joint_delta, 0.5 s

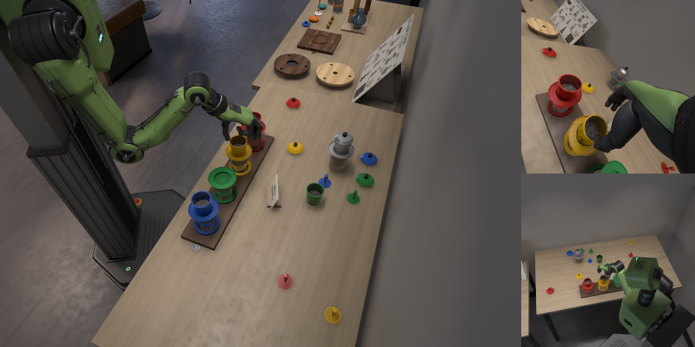R joints 7 -1 127 -97 -3, 469 -146 175, 0 0 -100, 100 4 0, 66, tips 15 6 124, 24 88 126, 7 87 125, -10 40 66. Torso joints 785. Base. Camera 435 -897 900, 8 63 -77, 99 -13 0

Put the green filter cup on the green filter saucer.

R576554390530591501t500500500i500500500m500500500r500500500 B500500500
